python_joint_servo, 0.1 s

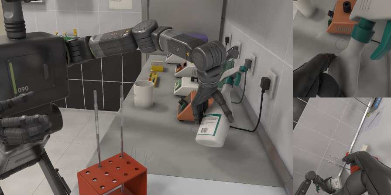R joints 11 22 12 143 -120 61 -86, 402 -147 1165, 28 95 15, 95 -25 -17, 96, tips 15 -12 123, 21 106 124, 4 106 125, -13 107 122, -28 104 102. L joints 109 22 -118 46 -78 94 5, 638 310 1042, 54 7 -84, 80 -35 49, 96, tips 13 8 123, 21 -111 120, 4 -106 126, -12 -106 121, -27 -101 104. Torso joints 301. Camera 936 -383 1409, -61 70 -38, 75 66 1
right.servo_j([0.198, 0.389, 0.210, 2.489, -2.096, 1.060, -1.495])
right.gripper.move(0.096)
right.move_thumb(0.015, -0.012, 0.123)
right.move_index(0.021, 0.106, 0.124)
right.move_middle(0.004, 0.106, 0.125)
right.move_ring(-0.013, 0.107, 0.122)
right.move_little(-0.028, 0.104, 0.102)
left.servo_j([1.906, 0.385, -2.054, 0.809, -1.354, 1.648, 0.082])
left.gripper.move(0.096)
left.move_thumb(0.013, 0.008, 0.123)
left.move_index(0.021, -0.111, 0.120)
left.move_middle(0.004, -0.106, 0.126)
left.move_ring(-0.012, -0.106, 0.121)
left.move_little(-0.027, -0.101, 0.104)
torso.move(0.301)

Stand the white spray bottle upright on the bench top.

right.servo_j([0.195, 0.389, 0.212, 2.490, -2.094, 1.059, -1.496])
left.servo_j([1.895, 0.328, -2.105, 0.739, -1.453, 1.607, -0.039])
left.gripper.move(0.087)
left.move_thumb(0.011, -0.015, 0.125)
left.move_index(0.020, -0.095, 0.125)
left.move_middle(0.005, -0.089, 0.126)
left.move_ring(-0.011, -0.095, 0.123)
left.move_little(-0.028, -0.103, 0.104)
